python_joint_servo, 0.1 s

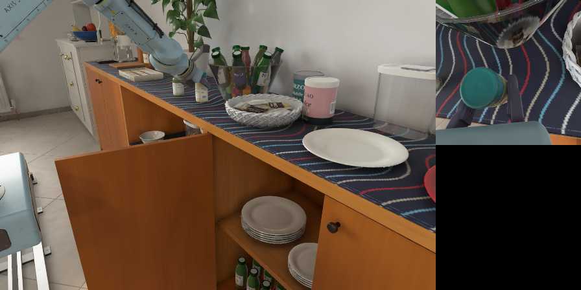R joints -32 48 -21 92 -15 -14 -143, 749 208 469, 79 15 -59, 19 -98 0, 42. Torso joints 407. Base. Camera 215 -663 676, 51 77 -39, 83 -56 -2
arm.servo_j([-0.551, 0.834, -0.360, 1.602, -0.258, -0.237, -2.496])
arm.gripper.move(0.042)
torso.move(0.407)
base.move(0.000, 0.000, 0.000)

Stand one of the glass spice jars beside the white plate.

arm.servo_j([-0.530, 0.746, -0.334, 1.623, -0.324, -0.165, -2.503])
arm.gripper.move(0.032)
